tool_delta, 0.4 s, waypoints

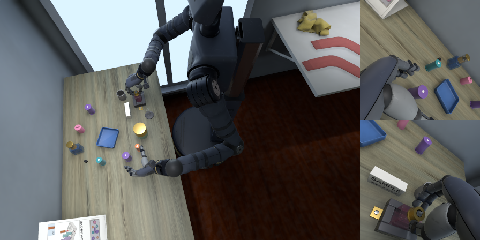R -282 1014 658, 0 100 -1, -100 0 -9, 22, tips 14 27 124, 24 64 125, 6 64 125, -10 41 56, -22 42 51. L -244 960 264, -61 32 72, 61 -40 69, 96, tips 15 12 123, 21 -106 124, 4 -106 125, -13 -107 122, -28 -104 102. Base. Camera 1107, -3 90 43, 100 3 0

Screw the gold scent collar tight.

R499500501500499419511t501495500i500506500m500506500r500499506l500498504 L500501501500500500500 B500500500
